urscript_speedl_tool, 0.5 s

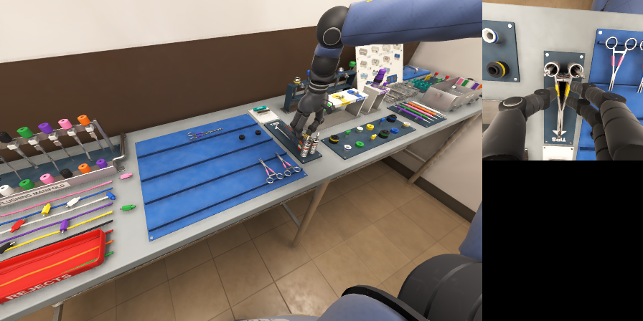R 250 458 619, 0 100 0, -90 0 -44, 17, tips 0 -20 176, 15 21 178, -15 16 178. Base. Head -14 44. Camera 538, 0 70 71, 100 0 0

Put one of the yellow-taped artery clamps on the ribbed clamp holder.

speedl(in_tool([0.005, 0.023, -0.130, 0.00, 0.00, 0.00]), a=5)
rq_move(252)
set_thumb([0.000, 0.000, 0.000])
set_index([0.000, -0.002, -0.001])
set_middle([0.000, 0.000, 0.000])
set_base([0.000, 0.000, 0.000])
set_head([0.00, 0.00])
